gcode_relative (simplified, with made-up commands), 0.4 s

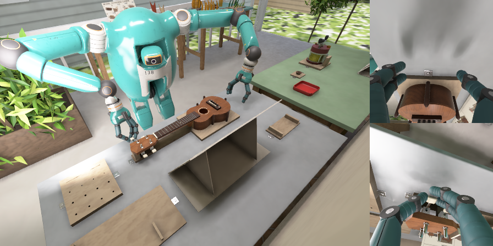R 386 -273 50, 34 6 -94, -42 90 -10, 7, tips 0 -15 145, 12 5 145, -12 14 147. L 427 344 57, 1 -28 -96, 100 5 -1, 89, tips 0 54 145, 12 -53 147, -12 -53 147. Base. Camera 995 -347 646, -63 38 -68, 54 84 -3

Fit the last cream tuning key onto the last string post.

T1 G91 G1 X1.2 Y0.2 Z-1.5 A0.7 B0.8 C0.9 S0.0
T2 G91 G1 X0.0 Y0.0 Z0.0 A0.0 B0.0 C0.0 S89.3
